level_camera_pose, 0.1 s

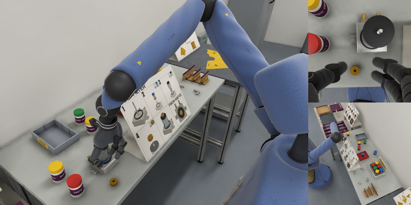R -169 663 594, -13 99 8, 63 2 78, 48, tips 0 -36 176, 15 34 178, -15 35 178. Base. Camera 774, 1 56 83, 100 -1 0
R458666399487599508563502578048t500500500i500500500m500500500 B500500500

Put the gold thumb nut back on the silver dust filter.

R461674392497600501567501574050t500499500i500501500m500501500
